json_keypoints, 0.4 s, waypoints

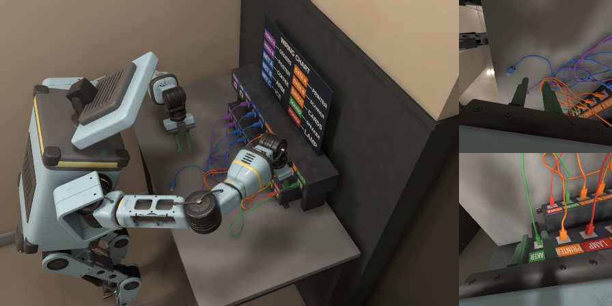R 674 -294 197, 29 -1 -96, 2 100 0, 25. L 421 58 126, 1 -34 -94, 100 2 1, 29. Base. Camera 129 -1118 1388, 26 63 -74, 93 -37 1
{"right": {"points": [640.1, -293.4, 312.2, 674.1, -316.5, 197.2, 674.8, -271.6, 197.2]}, "left": {"points": [419.6, 99.1, 238.5, 445.8, 58.9, 125.9, 396.8, 58.1, 125.4]}, "base": [0.0, 0.0, 0.000]}

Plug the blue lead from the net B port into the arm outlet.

{"right": {"points": [639.9, -293.3, 312.3, 673.8, -316.5, 197.4, 674.6, -271.5, 197.3]}, "left": {"points": [366.9, 29.7, 188.1, 369.8, -18.6, 75.6, 326.7, 4.7, 75.1]}}
